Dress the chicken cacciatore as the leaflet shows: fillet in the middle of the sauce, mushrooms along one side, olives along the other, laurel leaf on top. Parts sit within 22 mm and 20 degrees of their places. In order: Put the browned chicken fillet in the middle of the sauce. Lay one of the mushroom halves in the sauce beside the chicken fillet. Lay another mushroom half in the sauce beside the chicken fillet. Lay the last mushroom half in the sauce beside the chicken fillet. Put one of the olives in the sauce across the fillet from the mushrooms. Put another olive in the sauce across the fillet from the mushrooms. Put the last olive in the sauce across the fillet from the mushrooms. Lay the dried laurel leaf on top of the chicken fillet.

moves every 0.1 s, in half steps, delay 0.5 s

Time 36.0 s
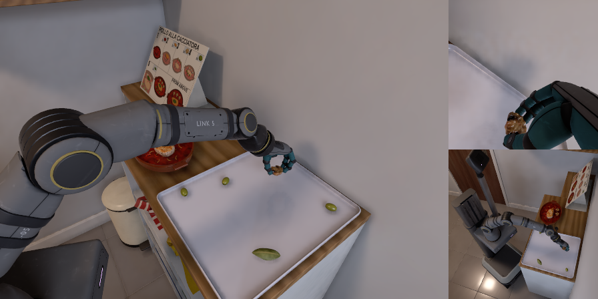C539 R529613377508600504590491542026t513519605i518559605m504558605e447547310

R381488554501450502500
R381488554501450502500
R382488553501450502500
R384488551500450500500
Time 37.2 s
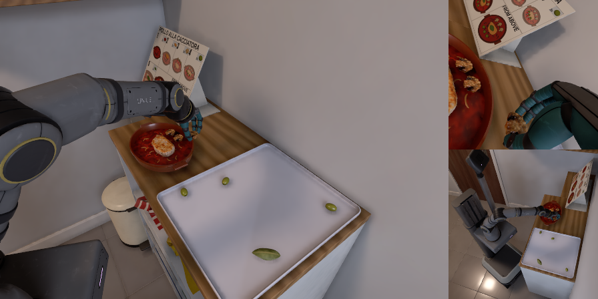C539 R471606404503600508527492596026t513519605i518559605m504558605e443540303

hold
hold
R498528513500498500500
R494558527
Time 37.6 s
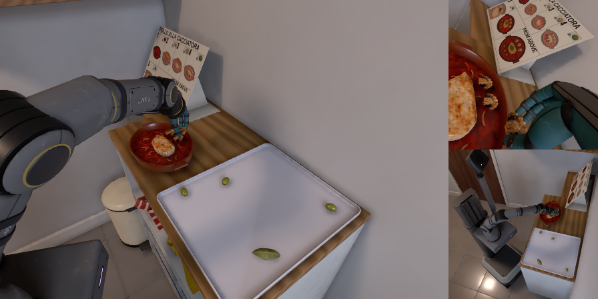C539 R466606407501600508517491598026t513519605i518559605m504558605e444541303

R493576531
R496576522
R497564511
R499550503
R500530500t500501500i500499500
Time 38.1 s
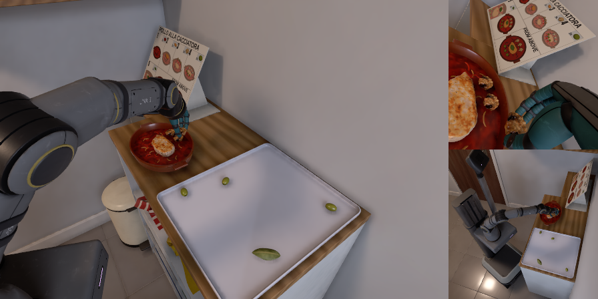C539 R465612410501600508516492598026t513519605i518559605m504558605e445543306

R501514497t500499500i500501500m500501500
R501504497t500498500i500502500m500502500
Rt500498500i500502500m500503500
Rt500497500i500503500m500503500
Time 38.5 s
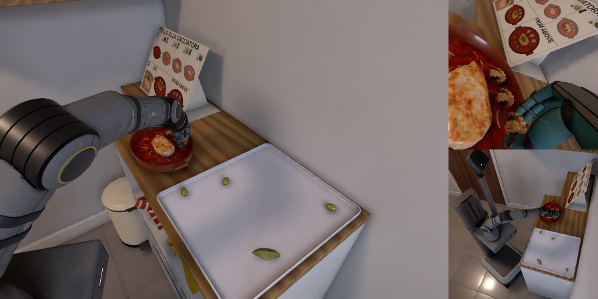C539 R465623412501600508516492598026t513519605i518559605m504558605e447548311

Rt500497500m500504500
Rt500498500
R501496497t500503500i500498500m500499500
R501480497t500505500i500498500
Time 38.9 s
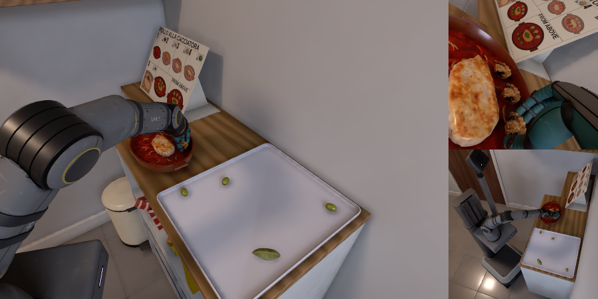C539 R465624412501600508516492598030t512518605i518560605m503559605e447548312

R501462496502502499500t500503500
R502440487507512502500t500503500i500499500
R506432473514526506500t500500499i500499500m500499500
R513444440519538507500
R518468409521546506500t500499500
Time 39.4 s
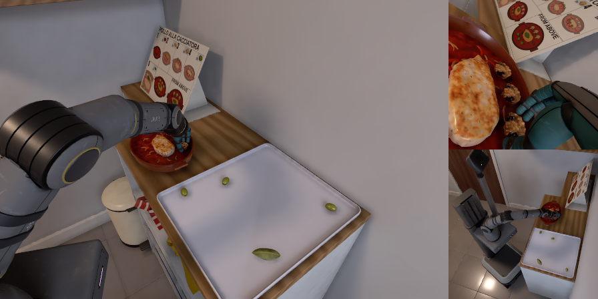C539 R465623412501600508516492598031t512518605i518561605m503561605e447548311

R519492385516550505500
R518506381509548503500
R515508399503542503500
R512504423499532503500
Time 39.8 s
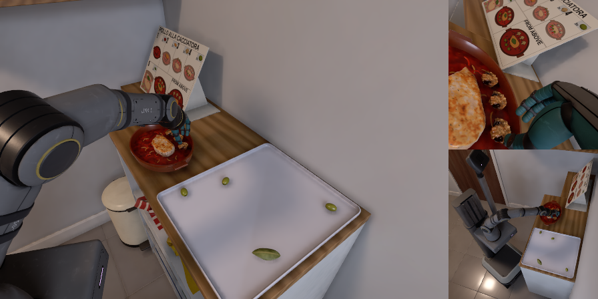C539 R466613408501599515528485595028t513520604i518560605m504560605e441540306

R509502443497526503500
R509504449496522501500
R507504450494522502500
R507504448492524502500
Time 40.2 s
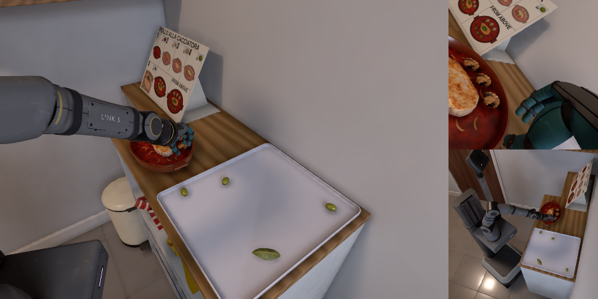C539 R468613389504597522554479582028t512519605i518560605m504560605e424530298

R509504447489526504500
R508504445489528504500
R508504445487530504500
R505506436480540510500
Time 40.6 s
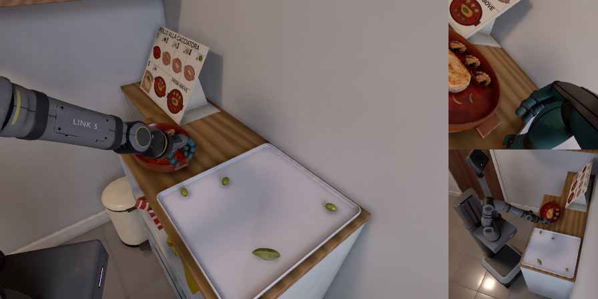C539 R469614379506598519567482572028t512519605i518560605m504560605e415528297

R504506432475546514500e495496485
R502504447480536510500
hold
hold
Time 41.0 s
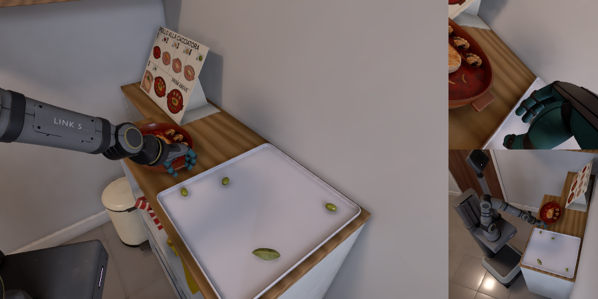C539 R470615370505599513577488563028t512519605i518560605m504560605e408527296

R501500497
hold
R503502501
R505518515499500503500
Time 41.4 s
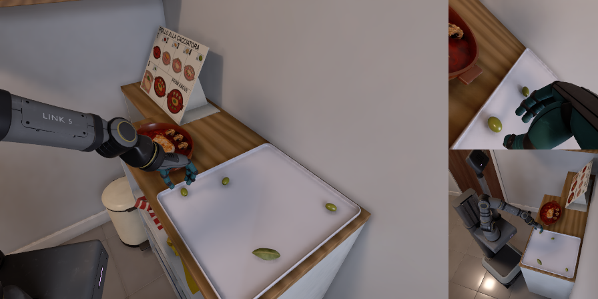C539 R470616361501600501589499546028t512519605i518560605m504560605e408527293

R506540527
R509554529
R506558519499500503500
R504548507
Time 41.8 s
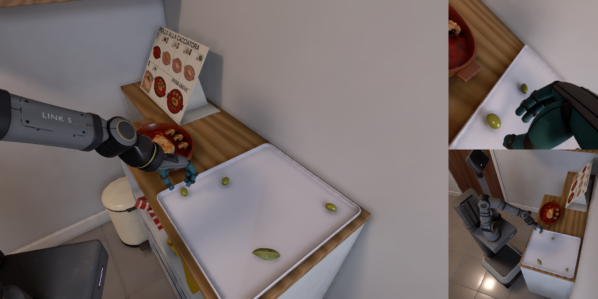C539 R470616361501600501589499545028t512519605i518560605m504560605e408527294

R502538499
R501522497
hold
hold
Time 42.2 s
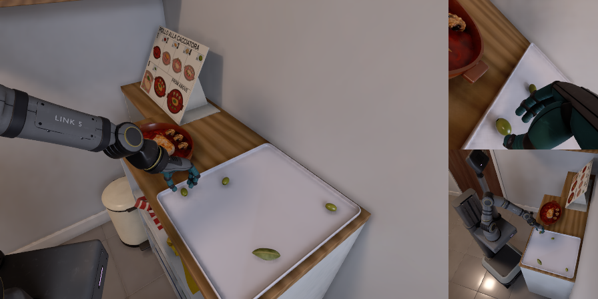C539 R471625365499600499589501545028t512519605i518560605m504560605e405530305

Rt500503500i500498500m500497500
Rt500509500i500492500m500492500
Rt500506500i500494500m500496500
Rt500503500i500498500m500500499
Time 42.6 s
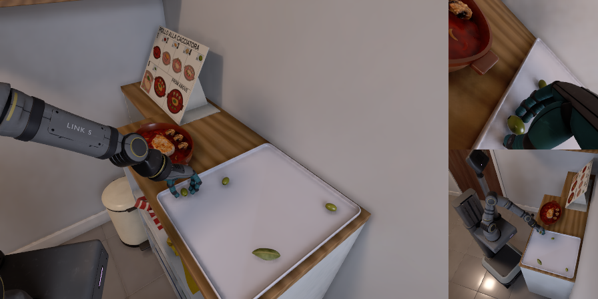C539 R471629365499600500589501545028t512519605i518559605m504559605e406532309

Rt500503499i500498500m500499500
hold
hold
R501484497
R500462500t501502500
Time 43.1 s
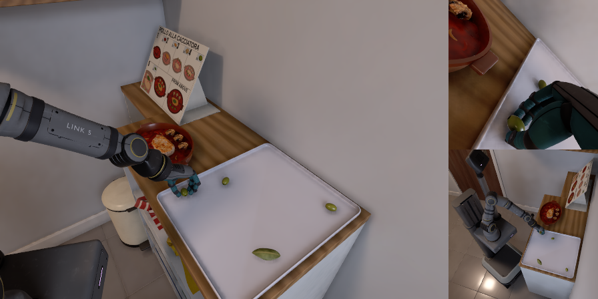C539 R471629365499600500589501545018t512524605i518554605m504555605e406532309

R495438510500504500500
R486424523500508500500
R470428551500514500500t500502500i500498499
R457440578499516498500m500499500
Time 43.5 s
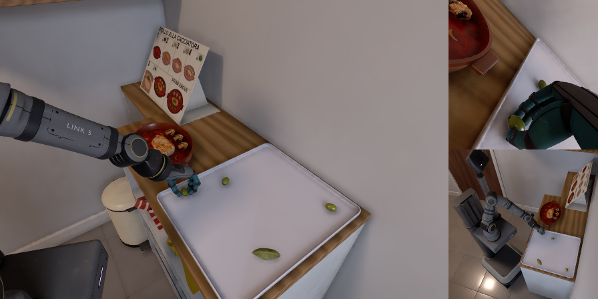C539 R471627365499600500589501545016t512525604i518554606m504553605e406532309

R447456598499518498500
R441468606499516498500
R439478607502516499500
R442482602502516499500
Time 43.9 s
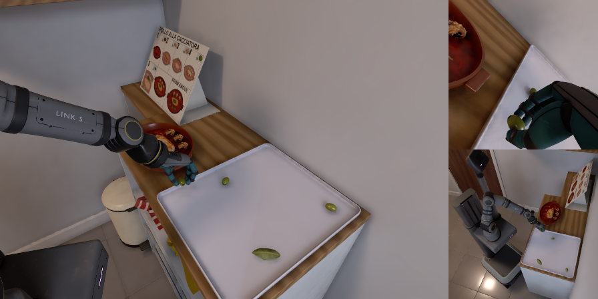C539 R469617369499600500591501542016t513525605i518554606m504553605e404529303

R447484594502516499500
R455486579500516500500
R472492551
hold
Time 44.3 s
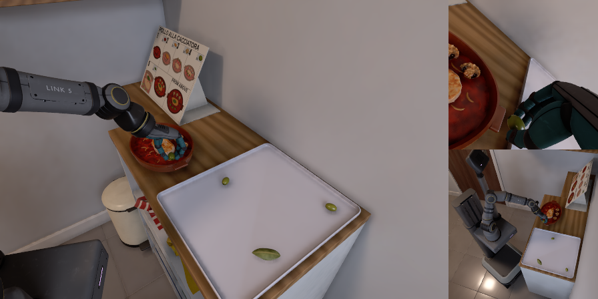C539 R459610387500600499595500532015t512525605i518554605m504553605e398535313

R497498505
hold
hold
B500500501
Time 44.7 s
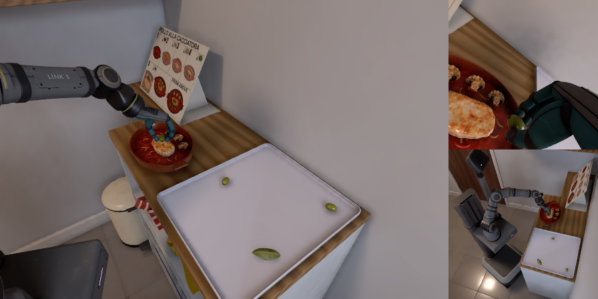C539 R451608402501600499597500523015t512525605i518554605m504553605e395543323

B504498509
B511495523
B518492540
B524489554
B529487564
